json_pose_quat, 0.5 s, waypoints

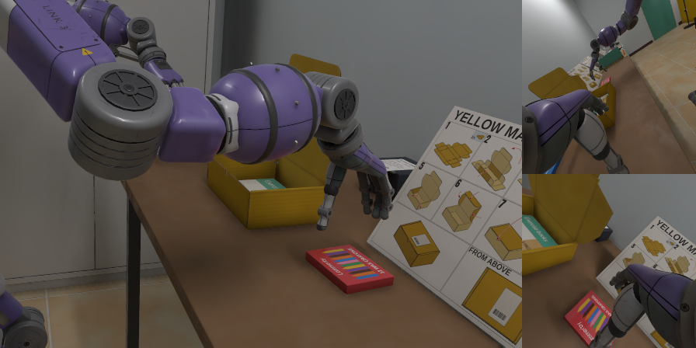R 570 -305 854, 0 0 -100, 95 32 0, 96, tips 15 -12 123, 21 105 124, 4 106 125, -12 107 121. L 403 239 889, 7 -19 -98, -29 94 -21, 96, tips 15 12 123, 21 -106 124, 4 -106 125, -13 -106 122. Base. Camera 108 -989 1172, 39 87 -31, 92 -38 8
{"right": {"position": [0.570, -0.305, 0.854], "rotation": [0.001, -0.585, -0.811, -0.001], "gripper": 0.096, "thumb": [0.015, -0.012, 0.123], "index": [0.021, 0.105, 0.124], "middle": [0.004, 0.106, 0.125], "ring": [-0.012, 0.107, 0.121]}, "left": {"position": [0.403, 0.239, 0.889], "rotation": [0.019, -0.147, 0.984, -0.101], "gripper": 0.096, "thumb": [0.015, 0.012, 0.123], "index": [0.021, -0.106, 0.124], "middle": [0.004, -0.106, 0.125], "ring": [-0.013, -0.106, 0.122]}, "base": [0.000, 0.000, 0.000]}

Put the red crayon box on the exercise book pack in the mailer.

{"right": {"position": [0.575, -0.312, 0.829], "rotation": [0.001, -0.677, -0.736, -0.002], "index": [0.021, 0.106, 0.124], "middle": [0.004, 0.107, 0.125], "ring": [-0.012, 0.107, 0.122]}, "left": {"position": [0.376, 0.262, 0.892], "rotation": [0.023, -0.171, 0.978, -0.120], "ring": [-0.013, -0.107, 0.122]}}
